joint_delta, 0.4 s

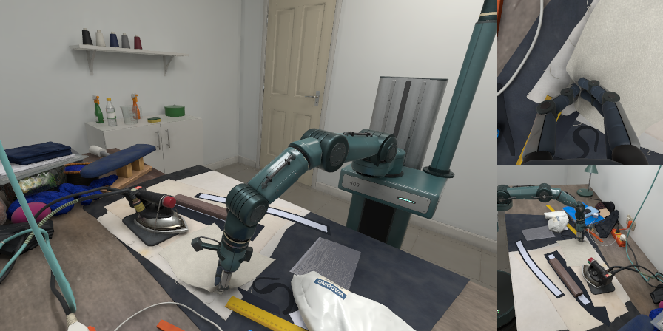R joints -1 13 74 45 -13 52 129, 667 -139 15, 12 -21 -97, -70 -72 7, 0, tips 0 -7 124, 10 4 125, -10 6 123. Torso joints 633. Camera 967 199 485, -70 -62 -36, -67 74 3

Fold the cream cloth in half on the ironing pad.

R501498508496500498502500t500503499i500495499m500495500
